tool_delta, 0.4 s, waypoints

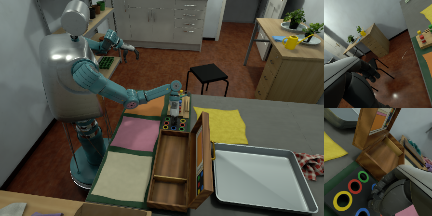R 81 885 885, 0 100 0, -16 0 -99, 9, tips 16 35 124, 21 58 124, 4 58 125. L -218 700 1335, 8 100 4, -91 9 -41, 70, tips 15 -4 125, 21 -89 126, 4 -89 125. Base. Camera 927, 0 66 75, 100 0 0

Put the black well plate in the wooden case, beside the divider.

R500499442500500500491t502518493i499489496m500493497 L500500500500500500501t500500500i500500499m500500501
